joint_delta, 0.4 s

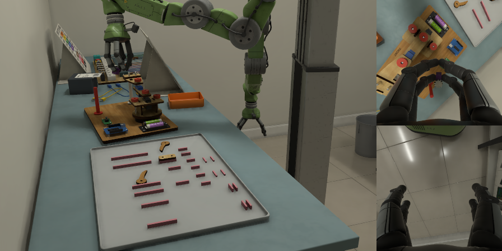R joints 92 2 -12 70 160 71 60, 71 -458 518, 0 0 -100, 99 13 0, 126, tips 18 -74 147, 18 74 147, -18 74 147, -18 -74 147. L joints -11 25 74 10 96 157 4, 583 166 1026, -8 27 -96, 40 89 22, 0, tips 19 5 146, 18 -8 146, -18 -13 146, -18 12 147. Torso joints 705. Base. Camera 246 1480 1314, 8 -93 -36, -100 -7 -3

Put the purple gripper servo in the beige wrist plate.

R500501499498501498501500t500500500i500500500m500500500r500500500 L428516518433432575225500t500498499i500503499m500504498r500496498 B500500500
